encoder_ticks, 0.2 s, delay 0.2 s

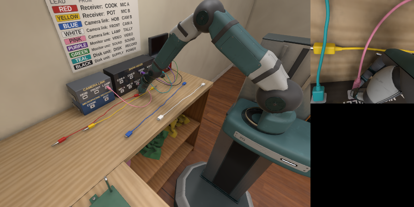R joints 89 48 97 -7 -137, 39 -681 38, -39 -87 -29, 54 4 -84, 0, tips 16 36 124, 16 58 125, 7 44 66. Torso joints 650. Base. Camera 600 -39 540, -59 -52 -62, -66 75 0
3060,2599,3146,1963,487,0,16,36,124,16,58,125,7,44,66,650,0,0,2048

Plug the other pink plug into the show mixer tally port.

3062,2610,3120,1979,486,0,18,59,115,20,33,115,7,45,63,650,0,0,2048
